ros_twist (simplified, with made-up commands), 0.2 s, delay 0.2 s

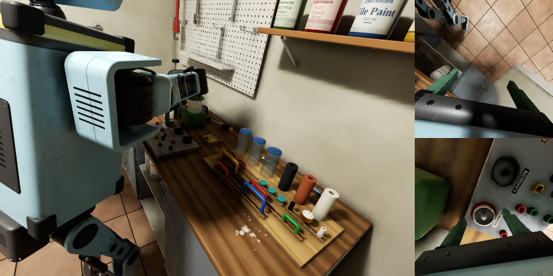R 548 -13 60, 0 0 -100, -100 -7 0, 80. L 254 448 201, 0 -1 -100, 0 100 -1, 110. Base. Camera -287 -562 538, 81 31 -50, 42 -90 12

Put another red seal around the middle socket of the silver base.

right_twist: {linear: {x: -0.021, y: -0.107, z: 0.032}, angular: {x: -0.05, y: 0.02, z: 0.44}}
right_gripper: {position: 0.080}
left_twist: {linear: {x: 0.000, y: 0.000, z: 0.000}, angular: {x: 0.00, y: 0.00, z: 0.00}}
left_gripper: {position: 0.110}
cmd_vel: {linear: {x: 0.000, y: 0.000}, angular: {z: 0.00}}
